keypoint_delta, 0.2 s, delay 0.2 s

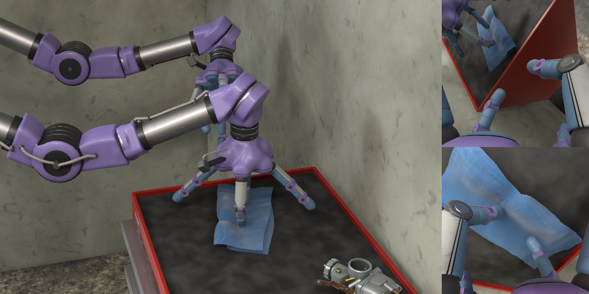R 52 879 1373, 0 100 0, 11 0 99, 64, tips 0 -42 179, 146 0 157, 0 42 179, -146 0 157. L 8 807 1629, 2 62 -79, -100 0 -3, 60, tips 0 40 179, 146 0 157, 0 -40 179, -146 0 158. Camera 905, 0 47 88, 100 0 0

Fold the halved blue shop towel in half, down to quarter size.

R500507500500500500500501500t500500500i500500500m500500500r500500500 L500500500496500500505500500t500500500i500500500m500500500r500500500
